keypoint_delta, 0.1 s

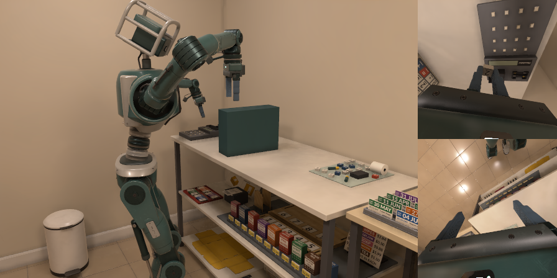R 85 164 1315, 0 100 0, -16 0 99, 110. L -47 405 2257, 27 96 -2, -17 7 98, 21. Base. Camera 562, 0 24 97, 100 2 0

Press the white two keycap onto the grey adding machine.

R500500500 L454512518476502504483506524 B500500500
